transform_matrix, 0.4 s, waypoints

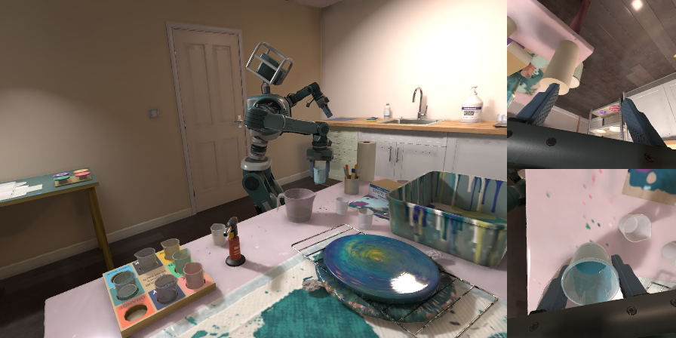R 289 -397 178, -1 0 -100, 94 -33 -1, 55. L 408 246 389, 49 -13 -86, 26 97 0, 87. Base. Camera 186 -1567 539, -16 95 -26, 99 15 -7
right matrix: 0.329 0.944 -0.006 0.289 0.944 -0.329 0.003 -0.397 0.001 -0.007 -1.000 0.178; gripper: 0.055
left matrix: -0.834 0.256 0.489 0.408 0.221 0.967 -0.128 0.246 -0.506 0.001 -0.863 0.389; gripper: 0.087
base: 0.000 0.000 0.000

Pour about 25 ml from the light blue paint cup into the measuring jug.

right matrix: 0.327 0.945 -0.001 0.303 0.945 -0.327 0.001 -0.389 0.001 -0.002 -1.000 0.178; gripper: 0.048
left matrix: -0.834 0.256 0.489 0.408 0.222 0.967 -0.129 0.246 -0.506 0.001 -0.863 0.389
